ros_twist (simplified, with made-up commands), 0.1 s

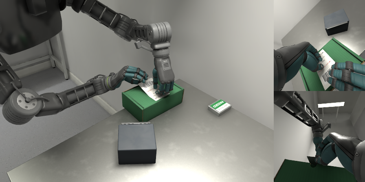R 538 89 111, 95 28 -14, 20 -19 96, 21, tips 12 24 124, 19 61 125, 4 61 125, -12 59 121. L 604 72 91, -25 14 -96, -78 56 28, 11, tips 15 -33 124, 21 -58 124, 4 -60 124, -12 -61 122. Camera 882 -613 630, -38 70 -60, 88 48 0

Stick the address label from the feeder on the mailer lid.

right_twist: {linear: {x: -0.060, y: 0.030, z: -0.001}, angular: {x: 0.00, y: 0.00, z: 0.00}}
right_gripper: {position: 0.028}
right_thumb: {thumb_x: 0.007, thumb_y: -0.020, thumb_z: -0.004}
right_index: {index_x: 0.006, index_y: 0.023, index_z: -0.005}
right_middle: {middle_x: 0.000, middle_y: 0.022, middle_z: -0.001}
right_ring: {ring_x: 0.000, ring_y: 0.029, ring_z: 0.000}
left_twist: {linear: {x: 0.000, y: 0.000, z: 0.000}, angular: {x: 0.00, y: 0.00, z: 0.00}}
left_gripper: {position: 0.018}
left_thumb: {thumb_x: 0.000, thumb_y: 0.000, thumb_z: 0.000}
left_index: {index_x: 0.000, index_y: 0.000, index_z: 0.000}
left_middle: {middle_x: 0.000, middle_y: 0.000, middle_z: 0.000}
left_ring: {ring_x: 0.000, ring_y: 0.000, ring_z: 0.000}
